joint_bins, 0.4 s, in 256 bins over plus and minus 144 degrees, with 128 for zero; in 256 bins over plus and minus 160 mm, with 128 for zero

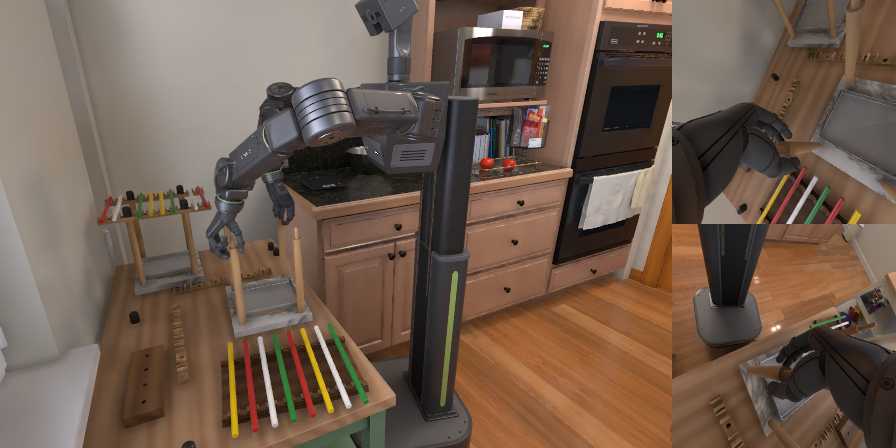R joints 98 23 -120 107 105 -52 -56, 400 -39 233, 22 -27 -94, -60 73 -35, 26, tips 12 20 105, 20 59 105, 6 59 105, -9 34 56, -18 33 49. L joints 100 41 -124 97 81 -49 47, 525 186 233, -33 9 -94, -91 23 35, 26, tips 12 -20 105, 20 -58 105, 5 -58 105, -8 -33 56, -18 -33 50. Torso joints 841. Base. Camera 416 1066 614, -16 -92 -35, -98 17 -2

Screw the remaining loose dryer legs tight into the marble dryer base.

128 125 129 126 130 117 91 82 128 128 128 128 128 128 128 128 128 128 128 128 128 128 128 128 125 128 128 127 115 172 82 128 128 128 128 128 128 128 128 128 128 128 128 128 128 128 126 128 128 128
